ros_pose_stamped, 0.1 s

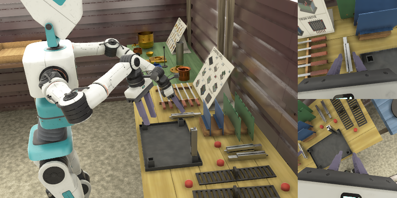R 405 -341 274, 24 0 -97, -72 -67 -18, 42. L 694 88 61, 49 -10 -87, -19 -98 0, 42. Base. Camera 139 -1500 920, 20 88 -43, 97 -25 -6
right_pose: {position: {x: 0.4048, y: -0.3405, z: 0.2738}, orientation: {x: -0.908, y: 0.401, z: -0.111, w: 0.050}}
right_gripper: {position: 0.0417}
left_pose: {position: {x: 0.6937, y: 0.0878, z: 0.0613}, orientation: {x: 0.961, y: -0.094, z: 0.257, w: 0.026}}
left_gripper: {position: 0.0420}
base: {forward: 0.0000, left: 0.0000, turn_left: 0.000}

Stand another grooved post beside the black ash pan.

right_pose: {position: {x: 0.4050, y: -0.3406, z: 0.2737}, orientation: {x: -0.908, y: 0.401, z: -0.111, w: 0.050}}
left_pose: {position: {x: 0.6936, y: 0.0881, z: 0.0393}, orientation: {x: 0.961, y: -0.094, z: 0.257, w: 0.026}}
